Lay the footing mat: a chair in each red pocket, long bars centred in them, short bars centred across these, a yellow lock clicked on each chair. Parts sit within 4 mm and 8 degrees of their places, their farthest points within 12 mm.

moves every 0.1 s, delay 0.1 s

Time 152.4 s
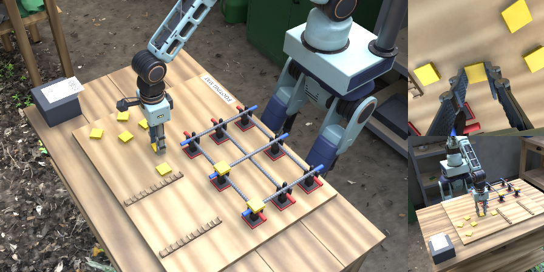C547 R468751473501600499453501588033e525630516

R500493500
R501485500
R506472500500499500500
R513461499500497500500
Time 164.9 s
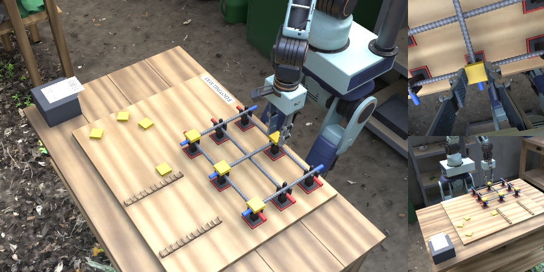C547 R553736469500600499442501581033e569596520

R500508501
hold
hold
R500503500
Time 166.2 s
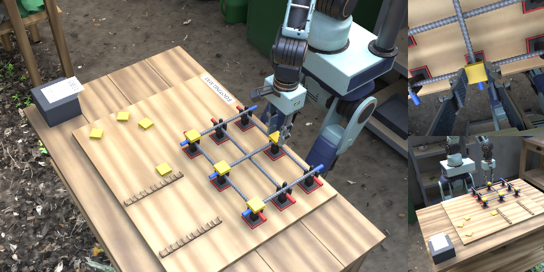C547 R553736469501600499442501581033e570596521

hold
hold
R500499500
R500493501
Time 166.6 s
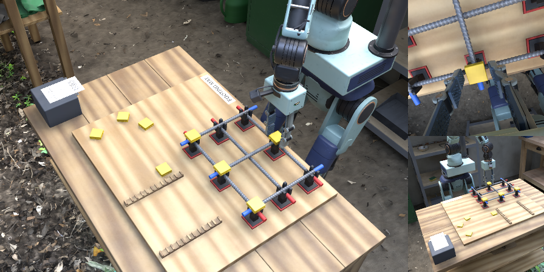C547 R552736469501600499442501581048e570596521

R497486501
R486479504
R473477508
R460483512500499500500
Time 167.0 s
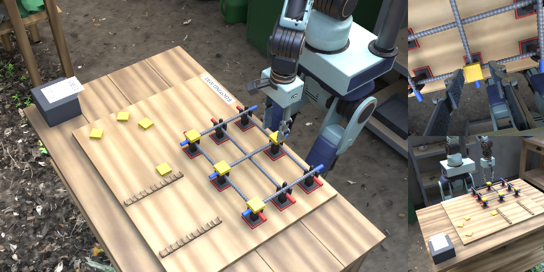C547 R548729470501600499442501581048e572594525

R452493514501497500500
R448501516501497500500
R448504516500497500500e473509503
R449505516500497500500e471510504
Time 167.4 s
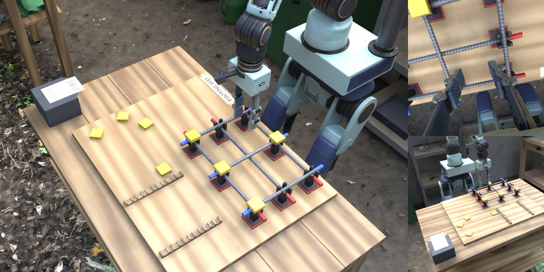C547 R528726476501600500439501579048e566595528

R447506516500497501500
R448506515500496501500
R449505515500496501504
R447505515500497501500
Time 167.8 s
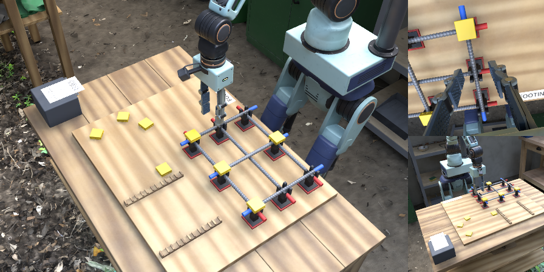C547 R504728483501600499434501575049e553600529

R448506515500497501500
R447506515500497501500
R448506515501497501500
R451507515500497501500
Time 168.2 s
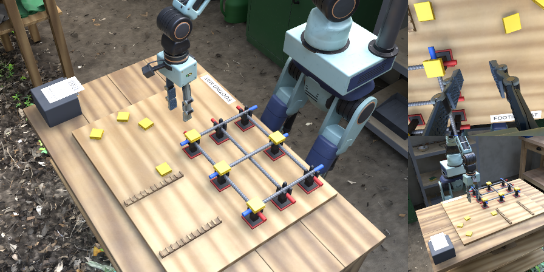C547 R481731489501600500431501572052e540608531

R453510514500497501500
R460514512500498501500
R468517509
R478518506500499501500
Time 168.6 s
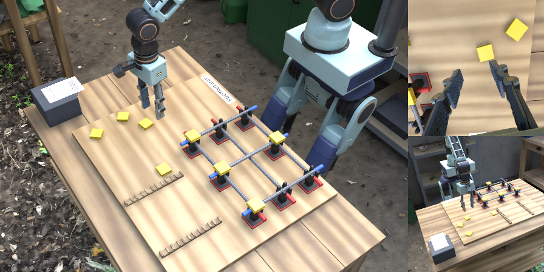C547 R462736494501600500428501570052e528619532

R487518503
R494514501
R498508500
R500504500
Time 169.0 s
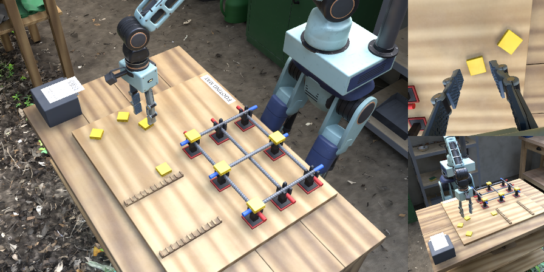C547 R457743496501600500428501569052e522626531

hold
hold
hold
hold
R500509500
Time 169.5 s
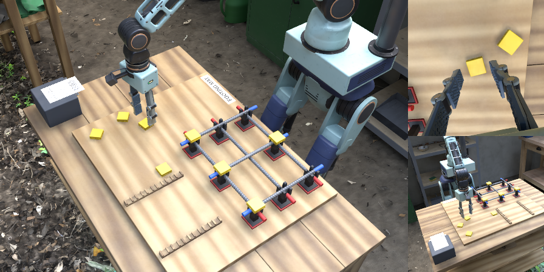C547 R457743496500600500428501569052e522627531

R500517500500499500500
R500519500
R500514500
R500507500
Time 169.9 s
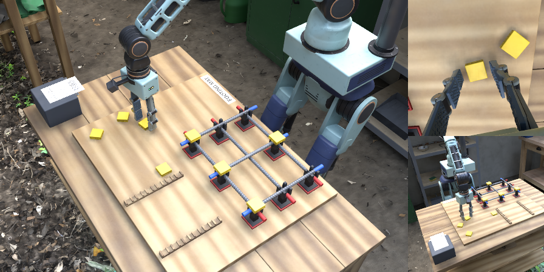C547 R457750496501600500427501569052e520630531

hold
hold
R500500501500500500460
R500500501500500500460
R500500500500500500460
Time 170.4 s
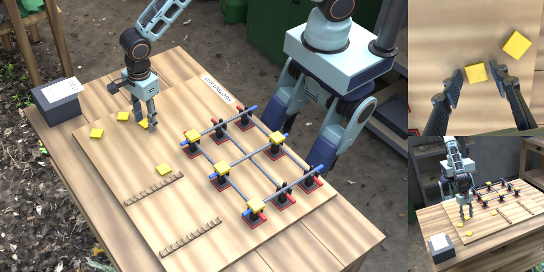C547 R457751496500600500427500569050e520630530

R500500500500500500460
hold
hold
hold
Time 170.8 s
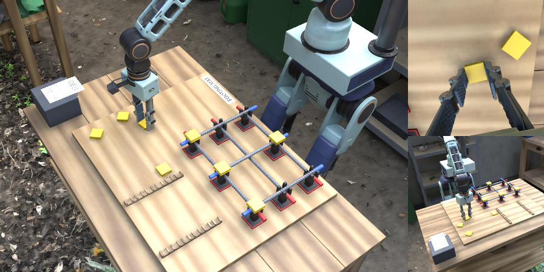C547 R457751496500600500427500569033e520630530

R500499500
R500498500
R502494500
R506490500
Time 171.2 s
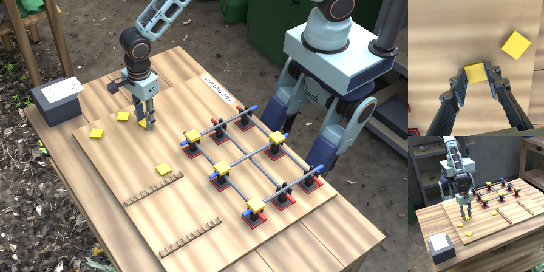C547 R457750496500600500427500569033e520630530

R519485500500501500500
R533482500500502499500
R543482500500503499500
R547484500500504499500
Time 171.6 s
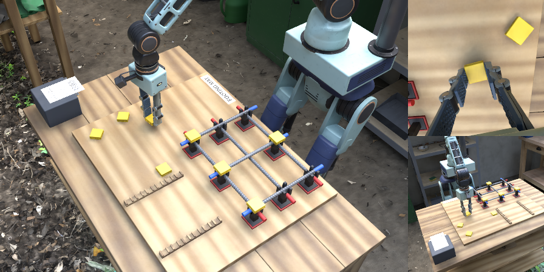C547 R465745496500600500428501570033e526622531

R549486501500504499500
R551486501500504499500
R550486500501504499500
R549487500501504499500
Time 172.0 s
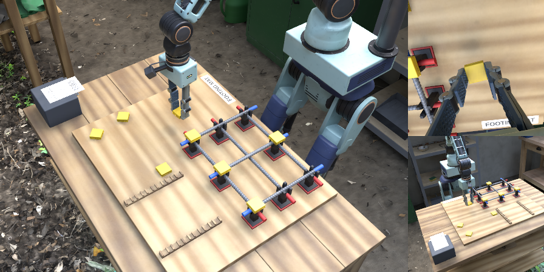C547 R486738497500600499433501574033e540608533

R550487500500504499500
R550487501500504499500
R549487500500504499500
R545489500500504499500
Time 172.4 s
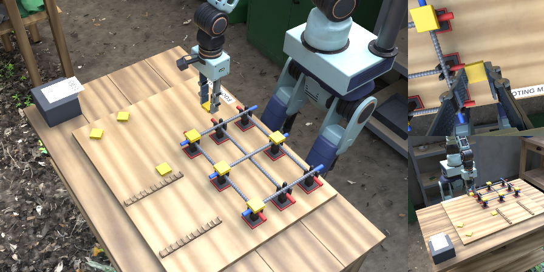C547 R508732497500600500437500578033e556598534

R540491500500503499500
R534493500500503499500
R527496500
R521499500
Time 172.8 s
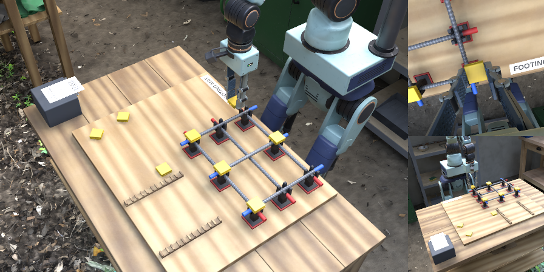C547 R526728498500600499441500581033e569592537

R513502500
R507503500
hold
hold
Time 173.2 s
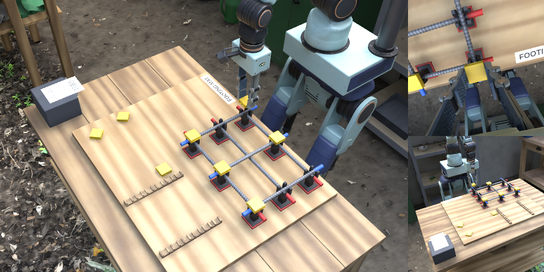C547 R532728498500600500442501581033e573591538

hold
R500509500
R500516500500499500500
R500516500
